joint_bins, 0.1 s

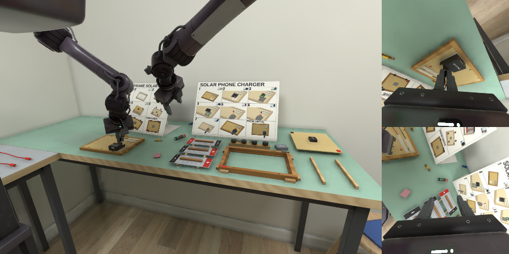R joints 65 56 -109 119 -8 -51 40, 470 -136 206, 65 15 -74, 74 -36 57, 57. L joints 63 9 -119 75 -69 -47 -147, 438 125 57, 37 38 -84, -72 70 0, 6. Torso joints 944. Base. Camera -213 -442 356, 90 31 -31, 32 -95 -4

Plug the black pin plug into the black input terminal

128 128 128 128 128 128 128 133 127 127 127 126 130 128 126 0 128 128 128 128
